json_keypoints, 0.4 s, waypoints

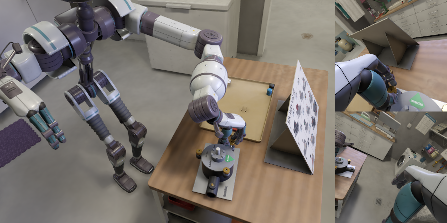R 496 -455 1293, 0 0 -100, 100 0 0, 119, tips 21 -14 152, 30 130 154, 6 130 155. L 812 56 937, 0 0 -100, -42 -91 0, 17, tips 21 -37 153, 34 -75 155, 9 -74 154. Base. Camera 1124 -569 1795, -52 49 -69, 76 64 -12
{"right": {"points": [495.7, -455.4, 1413.0, 426.3, -455.4, 1293.0, 565.3, -455.4, 1293.1], "thumb": [21.3, -13.6, 151.9], "index": [29.9, 129.6, 153.6], "middle": [5.8, 130.3, 154.5]}, "left": {"points": [812.3, 56.7, 1057.4, 804.3, 39.7, 937.5, 819.8, 73.0, 937.3], "thumb": [21.3, -37.3, 153.4], "index": [34.0, -74.5, 154.6], "middle": [8.9, -74.4, 154.4]}, "base": [0.0, 0.0, 0.000]}

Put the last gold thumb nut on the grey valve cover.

{"right": {"points": [496.2, -454.4, 1413.3, 426.8, -454.5, 1293.3, 565.8, -454.5, 1293.4]}, "left": {"points": [812.6, 57.7, 1045.2, 807.7, 47.4, 925.2, 816.9, 67.1, 925.1], "thumb": [21.8, -45.8, 151.3], "index": [33.2, -70.3, 153.3], "middle": [8.9, -69.5, 153.4]}, "base": [-0.4, 0.5, 0.000]}
